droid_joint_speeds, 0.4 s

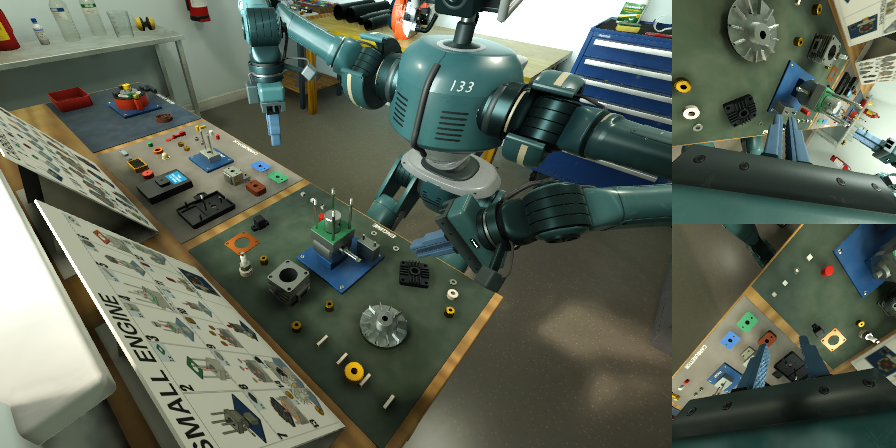R joints 136 55 -117 117 -63 89 88, 373 -232 187, 0 0 -100, 53 85 1, 42. L joints 116 72 -115 120 -52 52 47, 398 173 129, 9 -69 -72, 19 -70 69, 6. Torso joints 264. Base. Camera 791 319 528, -56 -49 -67, -67 74 2

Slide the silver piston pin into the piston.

[0.00, 0.00, 0.00, 0.00, 0.00, 0.00, 0.00, 0.62, 0.03, -0.45, -0.12, -0.25, 0.29, -0.12, 1.37, 1.00, 0.000, 0.000, 0.000, 0.000]
